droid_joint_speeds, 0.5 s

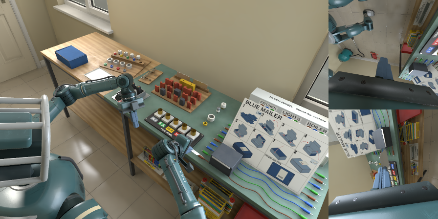R joints 94 58 -79 123 56 -81 156, 524 -228 1072, 75 -2 -66, -66 2 -75, 0. L joints 92 28 -74 80 115 -91 135, 481 46 1057, -20 -46 -86, 97 -23 -11, 0. Torso joints 358. Base. Camera 22 -527 1810, 56 49 -67, 67 -75 1

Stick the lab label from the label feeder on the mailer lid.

[0.00, 0.00, 0.00, 0.00, 0.00, 0.00, 0.00, 1.00, 0.00, 0.00, 0.00, 0.00, 0.00, 0.00, 0.00, 1.00, 0.000, 0.000, 0.000, 0.000]
